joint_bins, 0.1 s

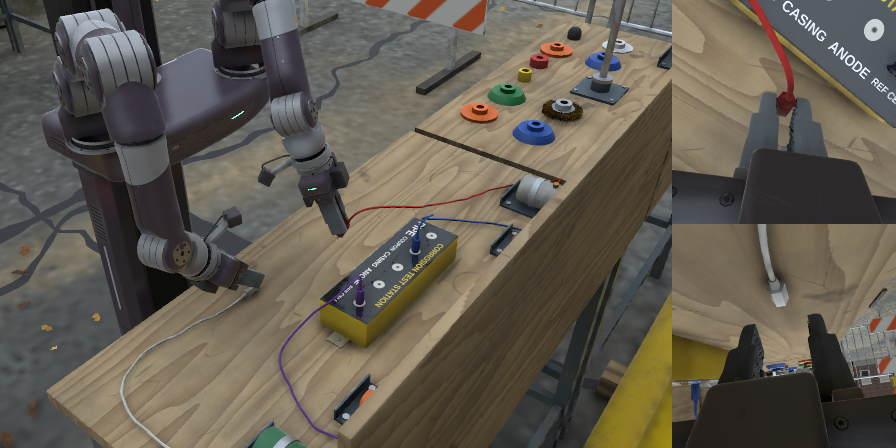R joints 23 46 24 101 61 49 11, 390 -169 49, 1 71 -71, -100 2 0, 37. L joints -35 36 19 88 -34 32 90, 488 -26 123, 30 15 -94, 46 -89 1, 13. Torso joints 772. Base. Camera 1085 -812 863, -49 63 -60, 79 61 0

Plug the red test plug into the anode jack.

128 128 128 128 128 128 128 102 126 126 136 126 102 121 144 0 128 128 128 128
